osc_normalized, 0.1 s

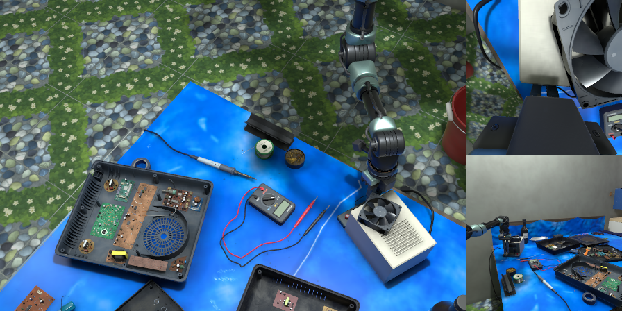R 88 342 690, -2 6 -100, 95 30 0, 9. Camera 529 906 1916, -7 -53 -84, -98 20 -4

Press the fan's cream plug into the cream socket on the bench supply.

[0.000, 0.000, 0.000, 0.000, 0.000, 0.000, 1.00]
